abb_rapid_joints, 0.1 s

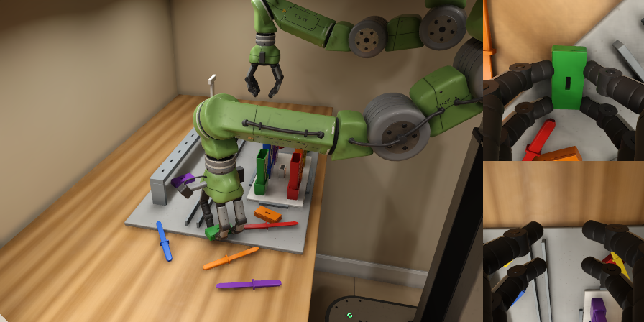R joints 14 -10 75 43 129 136 -65, 508 -303 140, 0 0 -100, -100 0 0, 32, tips 18 -24 147, 18 24 146, -18 24 147, -18 -24 147. L joints 7 -11 52 56 139 120 -94, 490 248 25, 0 -1 -100, 70 -71 0, 22, tips 18 23 146, 18 -15 146, -18 -16 146, -18 22 147. Torso joints 817. Base. Camera 297 865 549, 21 -85 -49, -97 -24 0
T_ROB_R: MoveAbsJ [13.9,-10.5,74.8,42.7,128.9,136.2,-65.1], vmax, fine, tool0;
T_ROB_R: g_MoveTo 32.1;
T_ROB_R: Set_thumb [18.4,-24.2,146.7];
T_ROB_R: Set_index [18.4,23.9,146.5];
T_ROB_R: Set_middle [-18.4,24.5,146.6];
T_ROB_R: Set_ring [-18.4,-24.4,146.6];
T_ROB_L: MoveAbsJ [7.3,-11.3,52.2,56.2,139.5,119.9,-93.8], vmax, fine, tool0;
T_ROB_L: g_MoveTo 21.7;
T_ROB_L: Set_thumb [18.5,22.7,145.9];
T_ROB_L: Set_index [18.4,-15.0,145.7];
T_ROB_L: Set_middle [-18.4,-15.7,145.5];
T_ROB_L: Set_ring [-18.4,22.0,146.5];
Set_torso [817.1];
Set_base [0.0,0.0,0.0];

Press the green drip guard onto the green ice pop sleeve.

T_ROB_R: g_MoveTo 32.6;
T_ROB_R: Set_thumb [18.4,-24.1,146.8];
T_ROB_R: Set_index [18.4,24.2,146.5];
T_ROB_R: Set_middle [-18.4,24.1,146.9];
T_ROB_R: Set_ring [-18.4,-23.9,146.9];
T_ROB_L: MoveAbsJ [6.1,-12.5,55.1,57.1,136.6,123.9,-93.0], vmax, fine, tool0;
T_ROB_L: g_MoveTo 6.8;
T_ROB_L: Set_thumb [18.5,1.7,137.5];
T_ROB_L: Set_index [18.4,14.1,130.7];
T_ROB_L: Set_middle [-18.4,13.6,130.4];
T_ROB_L: Set_ring [-18.4,-12.6,130.6];
Set_base [-0.1,0.0,0.0];
